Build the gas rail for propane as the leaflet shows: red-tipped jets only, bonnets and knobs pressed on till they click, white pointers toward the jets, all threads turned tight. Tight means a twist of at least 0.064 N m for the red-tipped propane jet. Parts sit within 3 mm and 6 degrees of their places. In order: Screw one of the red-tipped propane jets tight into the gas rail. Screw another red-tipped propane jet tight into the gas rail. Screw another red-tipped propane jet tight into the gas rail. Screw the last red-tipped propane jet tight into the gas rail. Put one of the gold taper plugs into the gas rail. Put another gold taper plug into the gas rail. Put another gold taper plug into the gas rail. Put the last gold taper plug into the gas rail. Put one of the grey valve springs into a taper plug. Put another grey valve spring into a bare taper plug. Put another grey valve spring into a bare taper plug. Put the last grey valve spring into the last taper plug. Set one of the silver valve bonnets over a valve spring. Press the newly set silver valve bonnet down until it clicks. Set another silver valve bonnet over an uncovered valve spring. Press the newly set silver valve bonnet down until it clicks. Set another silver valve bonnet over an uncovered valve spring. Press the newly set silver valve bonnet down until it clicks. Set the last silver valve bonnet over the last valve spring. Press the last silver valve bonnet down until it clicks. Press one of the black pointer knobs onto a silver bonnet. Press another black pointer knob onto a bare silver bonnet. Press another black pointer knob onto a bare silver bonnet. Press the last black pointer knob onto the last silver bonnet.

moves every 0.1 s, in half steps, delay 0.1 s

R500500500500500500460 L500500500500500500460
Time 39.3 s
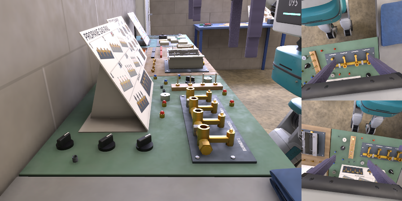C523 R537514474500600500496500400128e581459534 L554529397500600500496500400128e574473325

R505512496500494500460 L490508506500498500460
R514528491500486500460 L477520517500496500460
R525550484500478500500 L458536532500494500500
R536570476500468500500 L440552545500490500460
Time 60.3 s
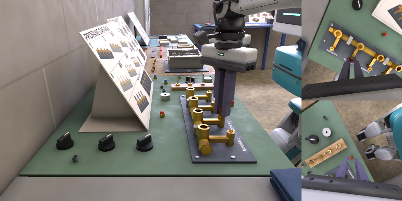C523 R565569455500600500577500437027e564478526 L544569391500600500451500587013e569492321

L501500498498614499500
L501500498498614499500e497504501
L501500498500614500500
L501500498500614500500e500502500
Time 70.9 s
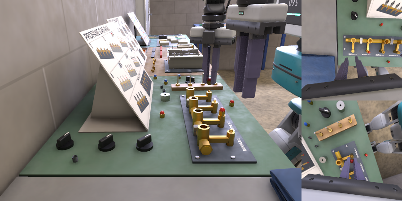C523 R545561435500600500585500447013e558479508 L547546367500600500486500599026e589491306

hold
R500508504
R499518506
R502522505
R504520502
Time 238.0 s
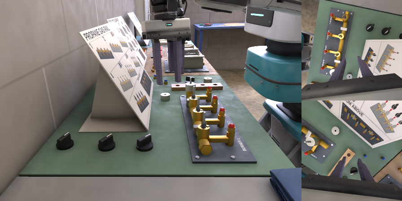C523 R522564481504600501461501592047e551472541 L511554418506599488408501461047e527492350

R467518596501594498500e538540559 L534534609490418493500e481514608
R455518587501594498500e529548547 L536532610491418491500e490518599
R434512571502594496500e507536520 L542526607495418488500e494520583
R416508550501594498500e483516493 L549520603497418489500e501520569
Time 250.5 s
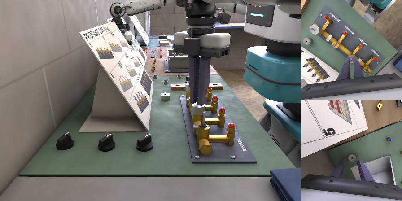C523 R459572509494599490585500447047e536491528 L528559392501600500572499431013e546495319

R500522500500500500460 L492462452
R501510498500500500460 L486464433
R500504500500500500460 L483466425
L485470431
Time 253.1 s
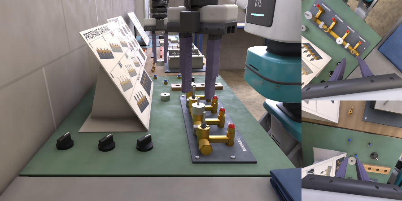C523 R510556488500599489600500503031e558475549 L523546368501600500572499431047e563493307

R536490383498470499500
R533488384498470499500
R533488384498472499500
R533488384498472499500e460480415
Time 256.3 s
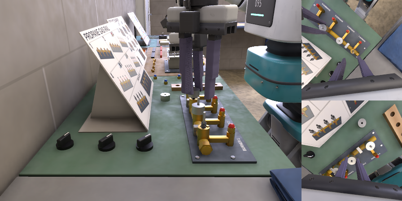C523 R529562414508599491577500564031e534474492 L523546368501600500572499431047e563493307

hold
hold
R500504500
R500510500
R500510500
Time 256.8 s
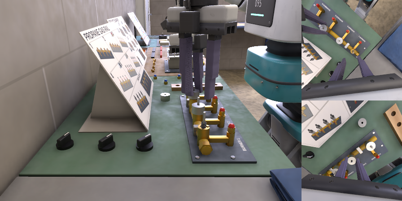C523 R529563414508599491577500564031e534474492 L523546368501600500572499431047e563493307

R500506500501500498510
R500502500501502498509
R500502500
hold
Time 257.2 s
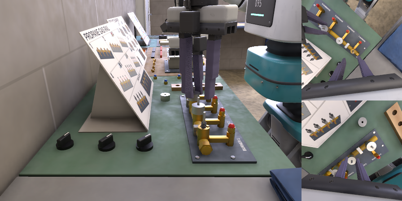C523 R529564414509599491577499564031e533475491 L523546368501600500572499431047e563493307

R500498500
R500480500
R499466502
R497476501505500507500
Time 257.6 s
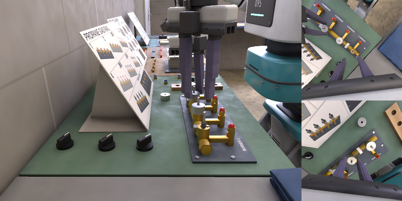C523 R529563414509599491577499564040e533474492 L523546368501600500572499431047e563493307

R496496503512500511500
R499504502513498509500
R499506502510500507500
R500504500504500505500 L500500500
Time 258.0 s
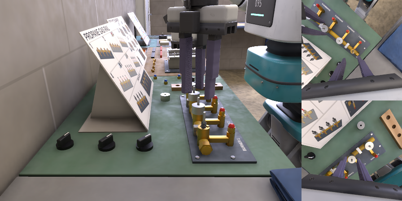C523 R529560414503600498577499564040e536470488 L523546368501600500572499431047e563493307

hold
hold
R500500500500500500473
hold
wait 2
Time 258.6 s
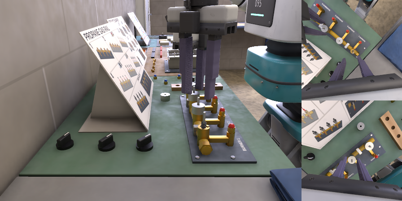C523 R529560415501600500577500564040e536470486 L523546368501600500572499431047e563493307

hold
hold
hold
R500506500
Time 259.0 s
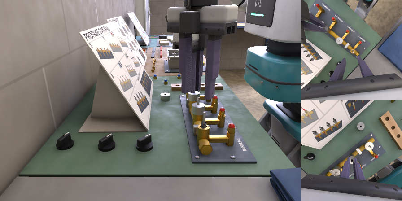C523 R529560415501600500577500564013e536470486 L523546368501600500572499431047e563493307

R500512500
R502512501
R502512501
R502518501
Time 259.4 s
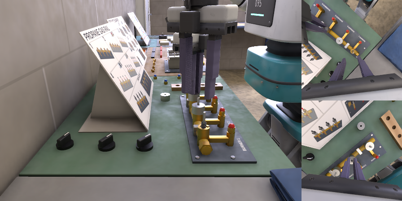C523 R529562415500600500577500564013e536470486 L523546368500600500572499431047e563493307

R502522501
R502526501
R500526500
R500526500
hold
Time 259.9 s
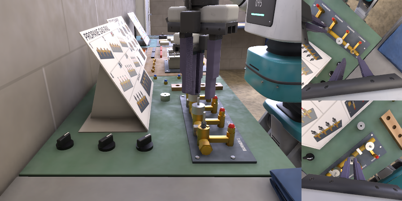C523 R529562414500600500577500564013e536470485 L523546368500600500572499431047e563493307

hold
R500514500
R500498500 L496502503
R500476500 L494506520500504500500
R501454507 L492512544500506500500
R504448539500498500500 L488520569500508500500
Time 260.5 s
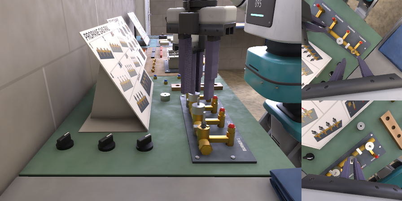C523 R529560414501600500577499564013e536470486 L522546370501600500571499430047e562493308

R508456575500494500513 L484526589500510500500
R509472601500492500500 L480532605500512500500
R512490618500492500500 L479534611502512501500e423490576
R513498623501492498500 L480534609502512501500
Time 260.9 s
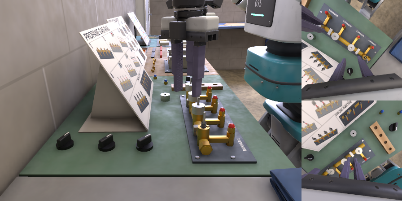C523 R531550429500600500575500567023e539464501 L519552389501600499566499425047e546492320

R513500623501492498500 L479532611502514501500
R513502623503492499500 L479534611502514501500
R512502625503494499500 L479534611502512501500
R512500622503494499500 L479534611502512501500
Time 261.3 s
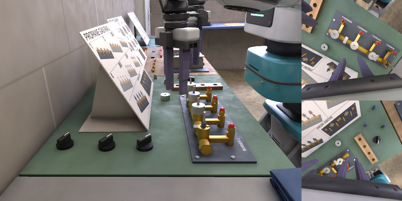C523 R534550456500600499570500571026e547465528 L515559413501600499558499418047e531492341

R513504623503492499500e572532607 L478534609501512503500e466512602
R513520619503492499500e577544598 L480530596501512503500e476510591
R512540609503492499500e573556585 L483524582504510502500e484512576
R507560579503492499500e547554557 L487518559502508501500
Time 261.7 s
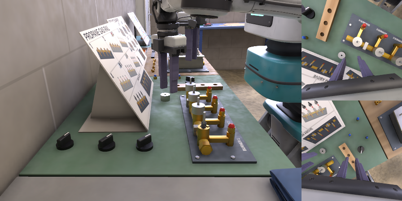C523 R537552482500600499566501575026e563473553 L511567437501600499550498413047e523495364

R505570546503494499500e520544531 L490510535
R502560522e502528513 L494504515502502501500
R500540509502498501500e496514503 L498502504
R499520502
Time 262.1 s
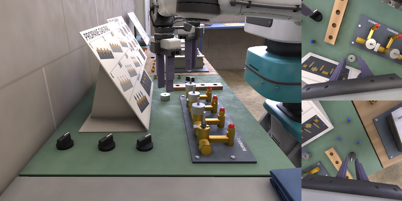C523 R539565494501600500563500578026e570483561 L509569446501600499547499412047e523497373

hold
hold
hold
L500520500
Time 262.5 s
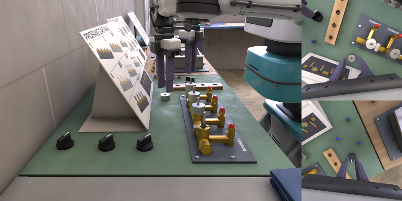C523 R539568494500600500563500578026e569484561 L509569446501600500547499411047e523497373

L498536499501500503500
L498534499
L499522502
L502512501
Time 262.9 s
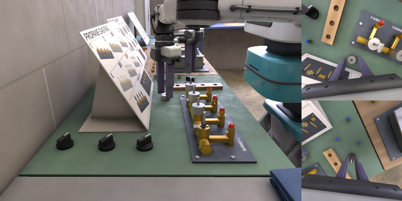C523 R539568494500600500563500578026e569484561 L509576446499600500547500411047e522500372

hold
hold
L498500499500500500460
L500500500500500500460
L500500500500500500460
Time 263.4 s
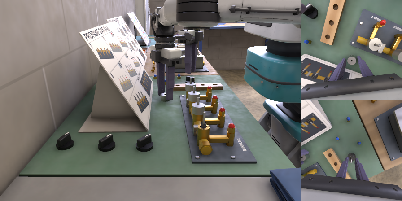C523 R539568494500600500563500578026e569484561 L509577446499600500547500411047e522501373

L500500500500500500460
L500500500500500500490
L500500500500500500490
L500500500500500500490
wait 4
L501482489
L505464473
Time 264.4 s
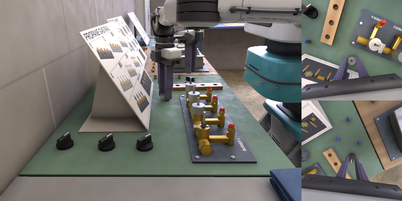C523 R539568494500600500563500578026e569484561 L509577446499600500547500412031e522501373

L512458443501502498500
L519460415501504498500
L523464394498504499500e526476396
L525464386498504499500e537476393
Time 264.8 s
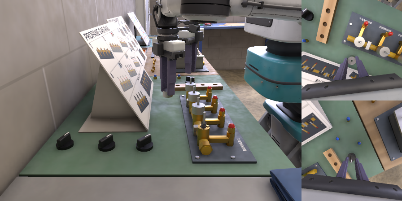C523 R539568495500600500563500578026e569484561 L511568434499600501545501411031e524497359

L524464384498504499500e547486391
L524466384499504497500e557490394
L524466384497504496500
L524464384496504498500
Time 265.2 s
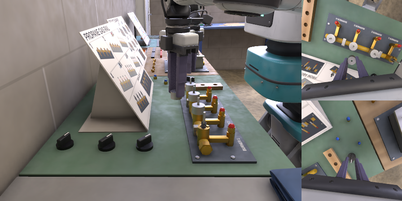C523 R539568494500600500563500578026e570484561 L516561409499600501542502409031e534493335

L526466384498506499500
L525466386
L521470398498504499500
L517474414496504498500
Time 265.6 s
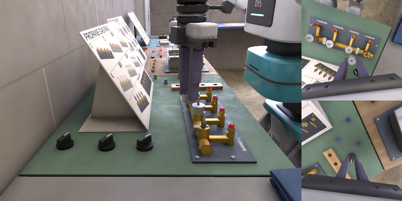C523 R539568494500600500563500578026e570484561 L521553383499600501539502408031e552494314

L513482439
L507490461
L503494481
L501498494
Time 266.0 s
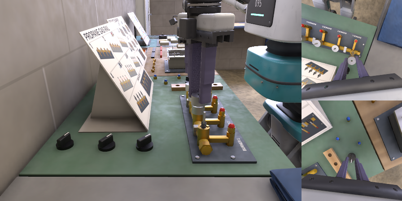C523 R539568494500600500563500578026e569484561 L524549369500600500538500407031e564496307

hold
L500500500
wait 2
L507508504500502500500
L515514506
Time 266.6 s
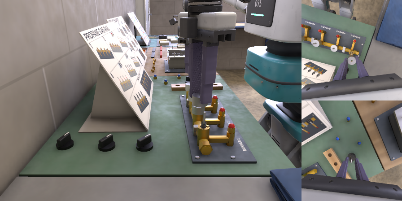C523 R539568494500600500563500578026e569484561 L524548368500600500538500407031e564496306

L516518504
L510520503
L504526502e507502495
L502528501
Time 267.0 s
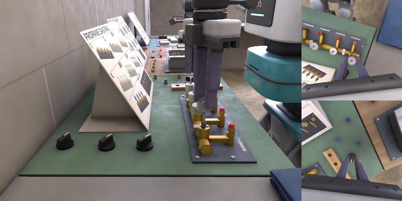C523 R539568494500600500563500578026e569484561 L527552369500600500537500407031e565497306

L500524500
L500518500
L500514500
L500512500
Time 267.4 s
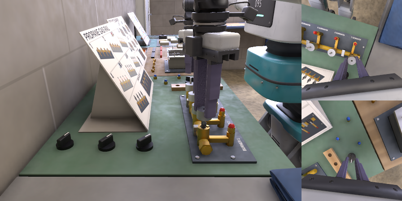C523 R539568494500600500563500578026e569484561 L527558369500600500537500407031e566498305

L500516500
L500518500
L500514500
L500510500
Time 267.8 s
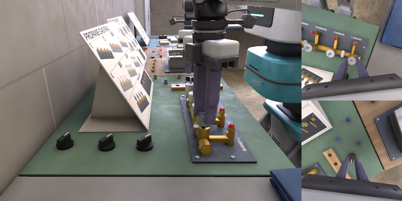C523 R539568494500600500563500578026e570484561 L527561369500600500537500407031e566499305

hold
hold
hold
L500504500
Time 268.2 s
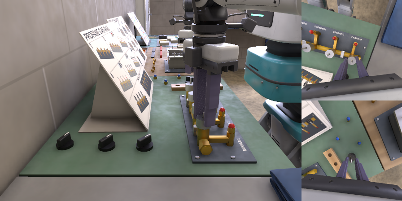C523 R539568494500600500563500578026e569484561 L527562369500600500537500407031e566499305

L500510500
L500510500
L500506500500500500510
L500502500500500500509
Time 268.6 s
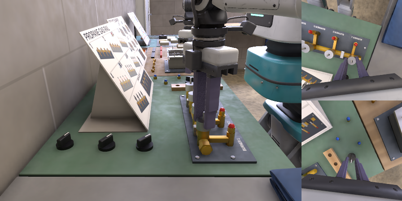C523 R539568494500600500563500578026e569484561 L527564369500600500537500407031e566500305

hold
hold
hold
hold
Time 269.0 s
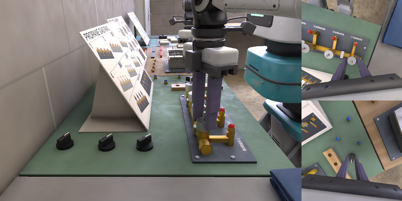C523 R539568494500600500563500578026e569484561 L527564369500600500537500407040e566500305

L500498500
L498486499
L498472499
L500478500
hold
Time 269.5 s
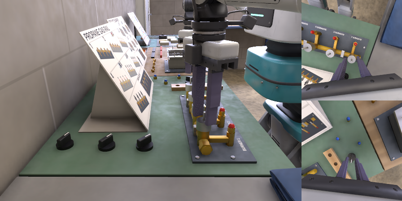C523 R539568494500600500563500578026e569484561 L527560369500600500537500407040e566499305

hold
L500502500500500500473
hold
hold
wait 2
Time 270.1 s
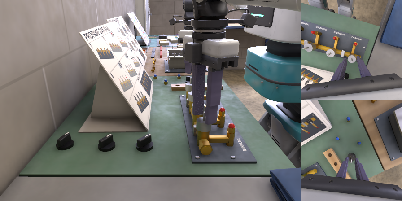C523 R539568494500600500563500578026e569484561 L527560369500600500537500407040e566499305

hold
hold
L500504500
L500510500
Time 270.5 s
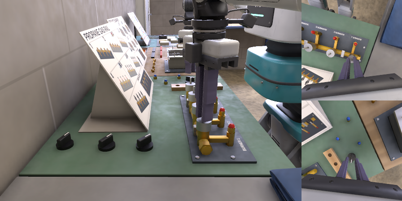C523 R539568494500600500563500578026e569484561 L527560369500600500537500407013e566499305

L500514500
L500512500
L500516500
L500522500
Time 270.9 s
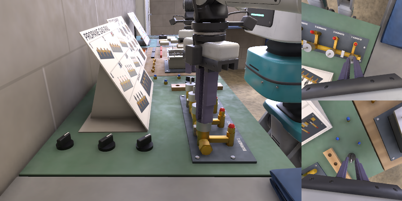C523 R539568495500600500563500578026e569484561 L527561369499600500537500407013e566499305

L500524500
L501526498
R498500499
hold
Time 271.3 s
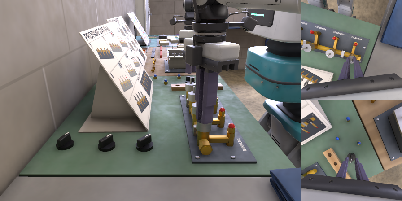C523 R539568495500600500563500578026e569484561 L527562369499600500537500407013e566500305

hold
L500512500
L500498500
L501480498
L494462499
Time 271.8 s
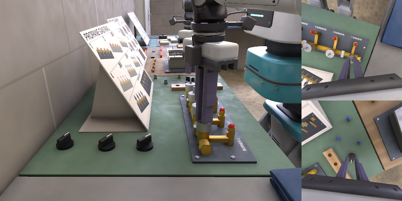C523 R539568494500600500563500578026e570484561 L527560369500600500537500407013e566499305

L467464503500490500500
L435474503500482500513e460478524
L411486504500478500500
L402496504500474500500
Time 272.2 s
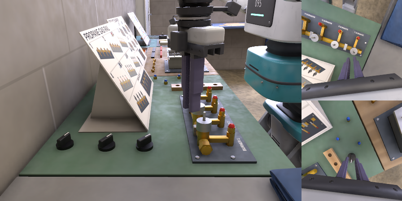C523 R539568495500600500563500578026e570484561 L517554370500600500545500411013e561496308

L402514504500472500500
L407532504499474502500
L430548503499476502500
L456558501501480503500e480512516
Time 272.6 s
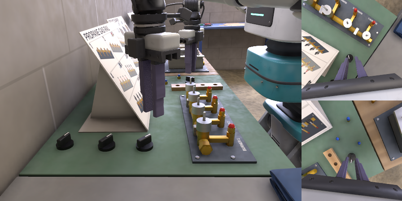C523 R539568495500600500563500578026e569484561 L497558371501600500562499422026e549496316

L478548499500486504500e493512505
L491532500500490504500e496508503
L499518502e501508498
Le501506498
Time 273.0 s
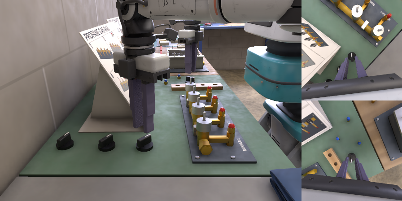C523 R539568494500600500563500578026e569484561 L492568371500600500570500428026e546499319

L500500500500500500500
hold
hold
hold
L501522498
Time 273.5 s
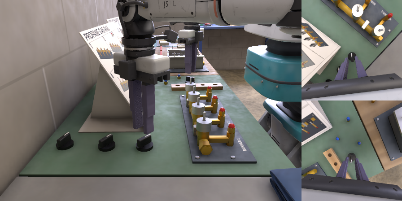C523 R539568495500600500563500578026e569484561 L492568371500600500570500429026e546499319

L501542498500498500500
L501540498
L501526498500498500500
L500516500
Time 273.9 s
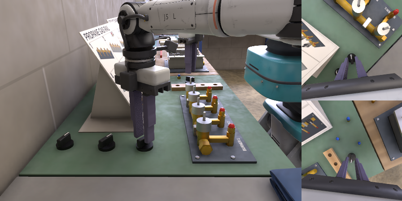C523 R539568494500600500563500578026e569484561 L493574371500600500571500429026e546502319

L500508500
hold
hold
L500500500500500500474
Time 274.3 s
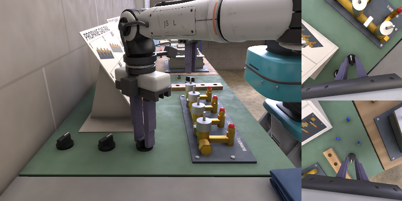C523 R539568495500600500563500578026e569484561 L493576371500600500571500430026e546503319

hold
hold
hold
hold
hold
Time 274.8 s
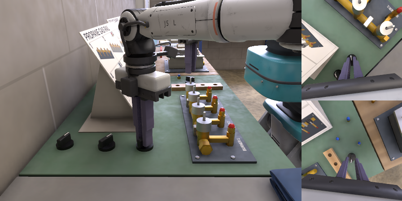C523 R539568495500600500563500578026e569484561 L493576371500600500571500430011e546503319

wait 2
L507482499500510500500
L519460499500522500500
L541442499500538500500
L566434499500552500500e538474471
